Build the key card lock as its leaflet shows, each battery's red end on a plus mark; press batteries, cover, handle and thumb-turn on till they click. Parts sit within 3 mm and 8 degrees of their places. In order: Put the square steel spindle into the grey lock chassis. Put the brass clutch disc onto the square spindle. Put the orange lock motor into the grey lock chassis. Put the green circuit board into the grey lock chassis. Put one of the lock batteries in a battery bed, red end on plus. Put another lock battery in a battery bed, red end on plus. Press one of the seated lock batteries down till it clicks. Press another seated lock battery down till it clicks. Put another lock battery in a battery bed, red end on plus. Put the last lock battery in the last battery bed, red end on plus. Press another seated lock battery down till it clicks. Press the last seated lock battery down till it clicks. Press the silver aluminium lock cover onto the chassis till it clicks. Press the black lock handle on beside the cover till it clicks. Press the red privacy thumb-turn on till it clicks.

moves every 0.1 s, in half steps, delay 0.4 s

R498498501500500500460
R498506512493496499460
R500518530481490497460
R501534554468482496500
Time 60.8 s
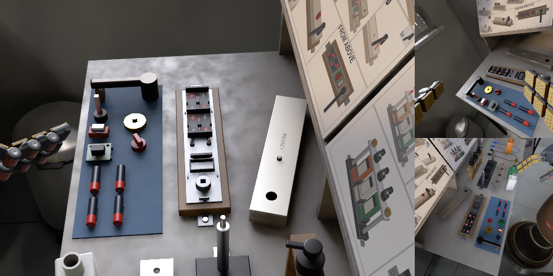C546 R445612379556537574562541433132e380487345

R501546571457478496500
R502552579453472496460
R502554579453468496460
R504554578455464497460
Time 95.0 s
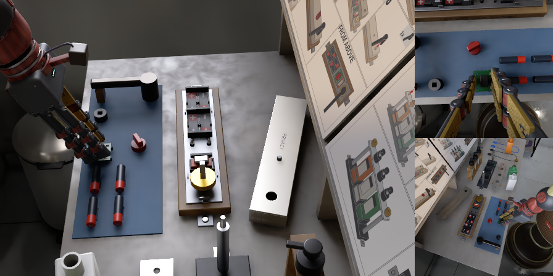C546 R450669411537593502506500400027e385511385

hold
hold
hold
hold
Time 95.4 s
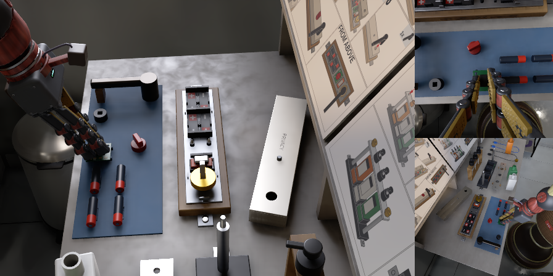C546 R450669411537593503506501400014e384511385

R501476497
R507458497
R535452496
R567464494
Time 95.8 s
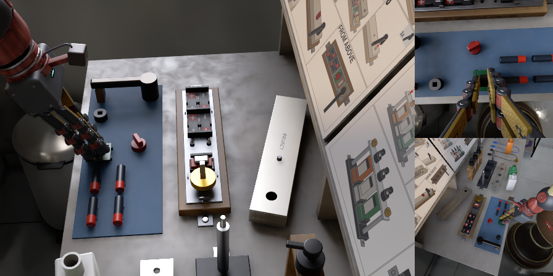C546 R450669411537593503506501400013e384511385

R595474493
R605482493
R607484492
R605484491499500498500
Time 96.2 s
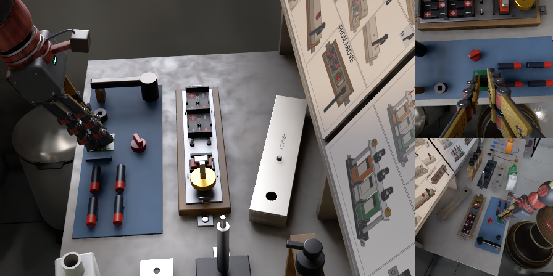C546 R454662411538593503506501400013e385505384

R598494492
R588506494
R566510497
R542504498
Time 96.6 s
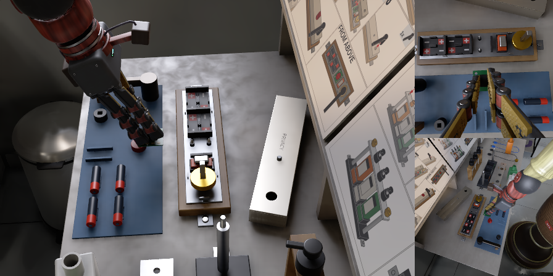C546 R475659410537593503506501400013e403502388

R519498499
hold
hold
hold
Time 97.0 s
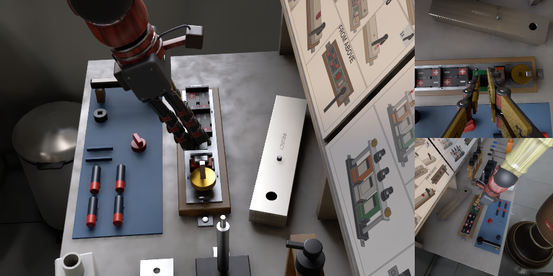C546 R492661409536593502506500400013e418504389

hold
hold
hold
R496498502
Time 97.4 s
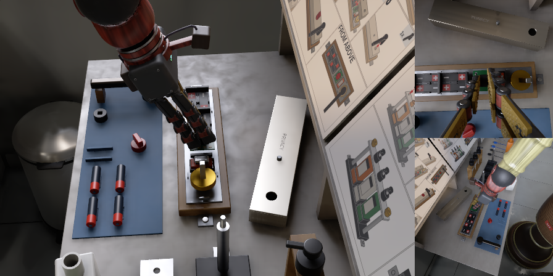C546 R493661409537593503506500400013e419504389

hold
hold
R496498500
hold
hold
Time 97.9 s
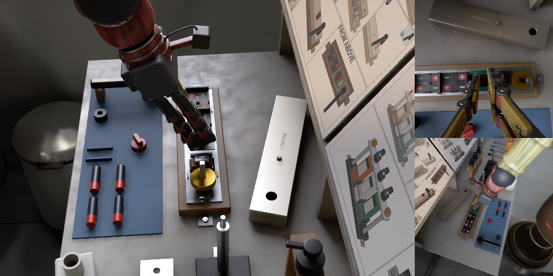C546 R493661409537593503506500400013e419505389

R496500500
R496504500
R496508500500502500500
R498506501
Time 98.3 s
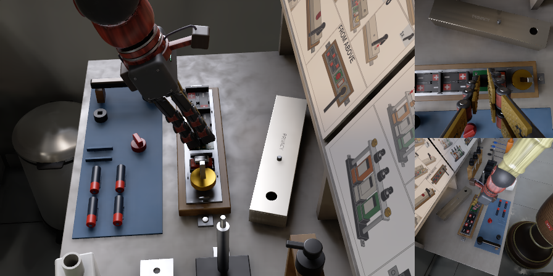C546 R493661410537593503506500400013e419505390

R497508499
R497506499
R497506499
R497504499
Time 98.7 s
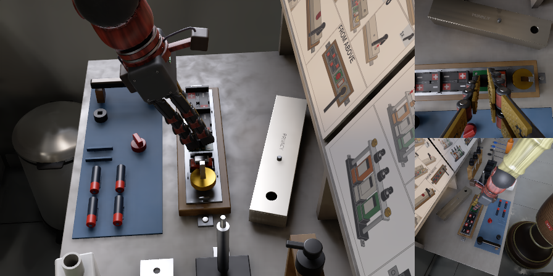C546 R493662410537593502506500400013e419506390

R497502499
hold
hold
R497498499499500498510
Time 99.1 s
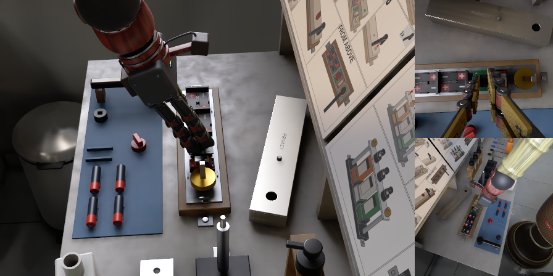C546 R493664410537593502505500400013e420507390

R497498499500500500507
R497496499500500500500
R497498499
hold
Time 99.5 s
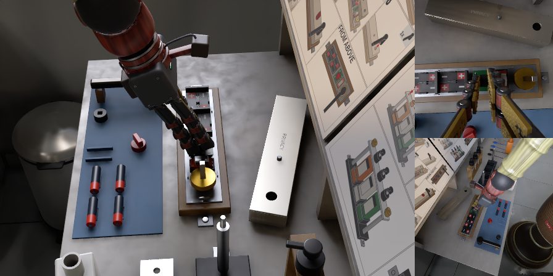C546 R493665410537593502505500400013e420508390

hold
hold
hold
hold
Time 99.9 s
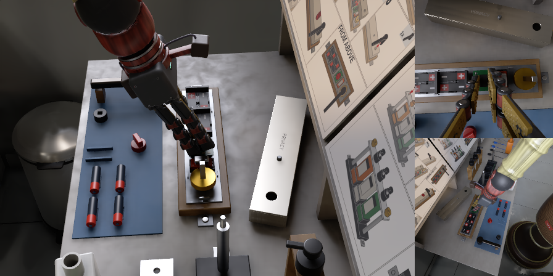C546 R493665410537593502505500400018e420508390

hold
R497472499500500500507
R493452499502504499500
R475452493508522503500
R450476484516544508500
R436496481522560512500
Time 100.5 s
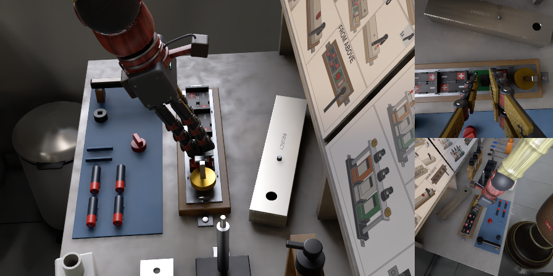C546 R493665410537593502505500400020e420508390

R431508479522566512500
R428514478522570512500
R426514479522572512500
R426514479521572513500
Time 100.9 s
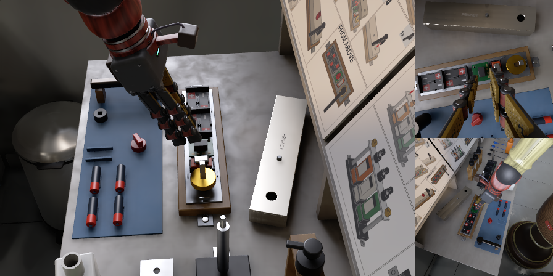C546 R487657408535594502485507401025e417500389

R429514480519570514500
R431516479516570513500
R431518479516570513500
R431520479514568512500
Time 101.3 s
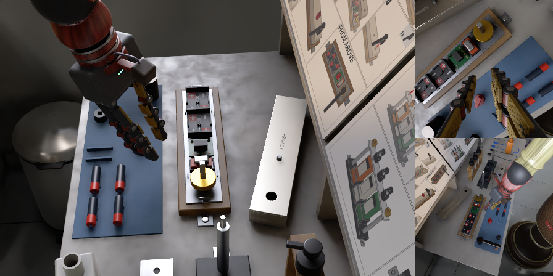C546 R473660404527596502439518423027e413498387

R439518482511564511500
R453514487508548510500
R470510491505530507500
R487504495502514504500
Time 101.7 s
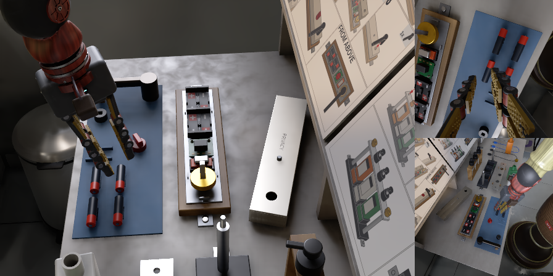C546 R459664399519598501409518464027e411497386

R493500499
hold
R497498499
hold
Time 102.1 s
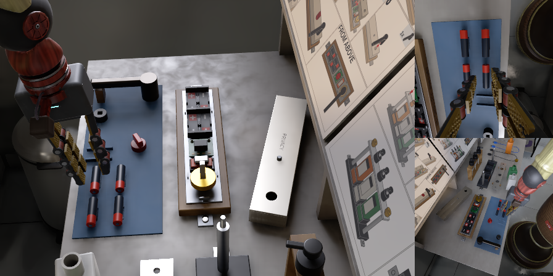C546 R451666397514599501401514494027e411498385

hold
R498520501
R500536500
R500530500
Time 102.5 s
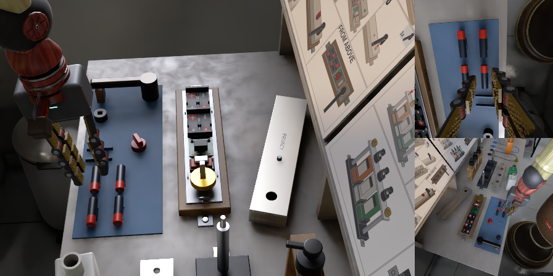C546 R451666397514599501401514495027e411498385

R500508500
hold
hold
R497498499500500500480
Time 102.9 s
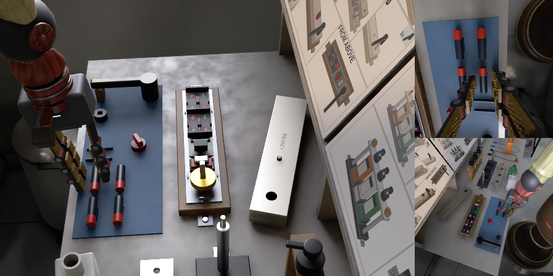C546 R451672397514599501401514494027e412502386

hold
hold
hold
hold
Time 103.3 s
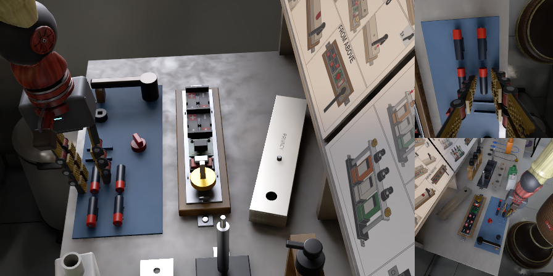C546 R451672397514599501401514495027e412503386

hold
hold
hold
hold
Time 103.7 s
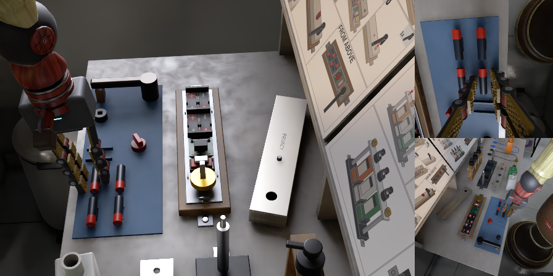C546 R451672397514599501401514495021e413503386

hold
hold
hold
hold
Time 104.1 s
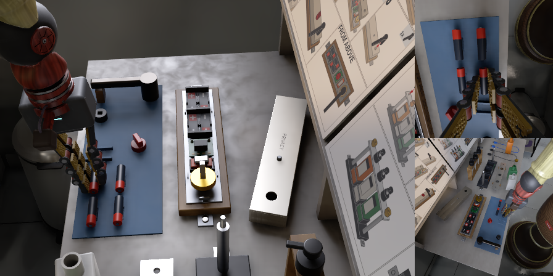C546 R451672397514599501401514495013e413503386

hold
R500496500
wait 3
R503474503
R515454509501500497500
R546452528
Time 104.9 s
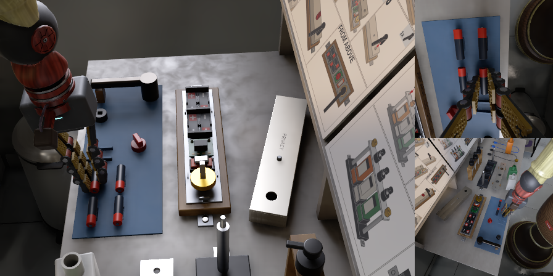C546 R452672397514599501401514494013e413503386

R574468547500500496500
R595476562
R601476566500500494500
R598474564501500493500
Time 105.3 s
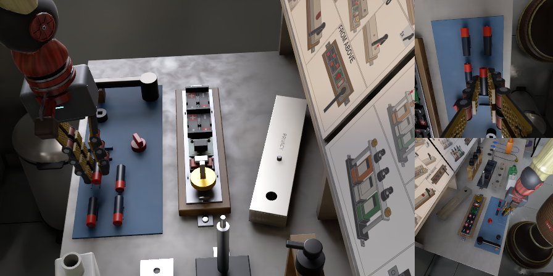C546 R454666398515599501401515495013e412499386

R596478560501500491500
R594488559501500493500
R588502557501500493500
R568510543
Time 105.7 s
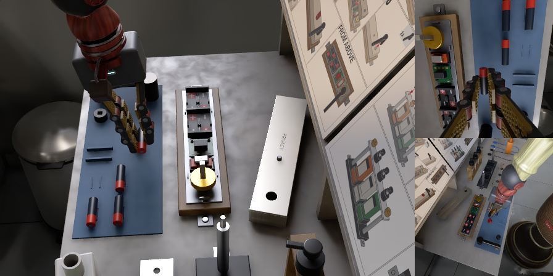C546 R473662411517599500402517495013e418498392

R541510526502500495500
R517502510
hold
hold
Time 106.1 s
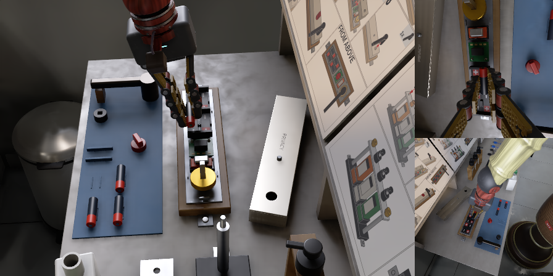C546 R491661423521598501402521495013e423504397

hold
R498498501
R500500500
R499504498
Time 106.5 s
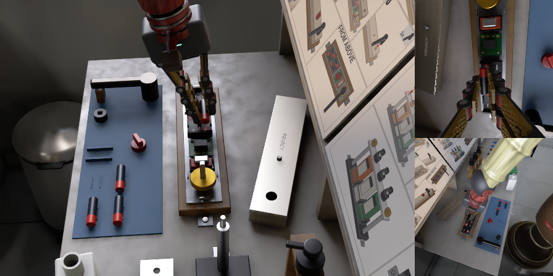C546 R495662425523597502403523495013e426507399

R498508496
R497508497
R497508499
R497508499
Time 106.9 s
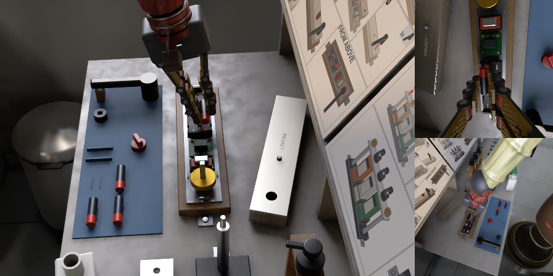C546 R495663425523597501403523495013e426507399

R497506499
hold
hold
hold
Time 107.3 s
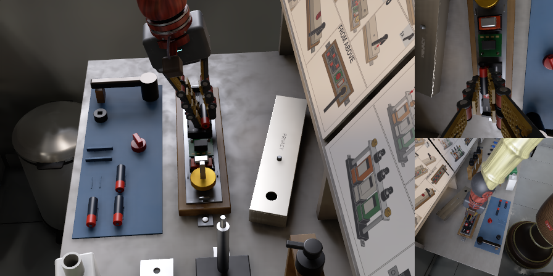C546 R495665425523597502403523495013e427509399

R499498498498500501510
R500498500498500501507
R498498501500500500500
hold
R497498499
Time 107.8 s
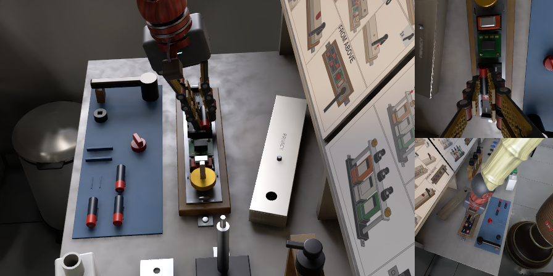C546 R495666425523597501403523495013e428509399

hold
hold
hold
hold
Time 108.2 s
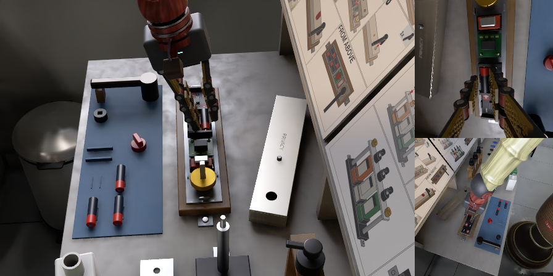C546 R495666425522597501403522495020e428510400

R497474499
R491454495
R469456476501500502500
R442478453500500504500
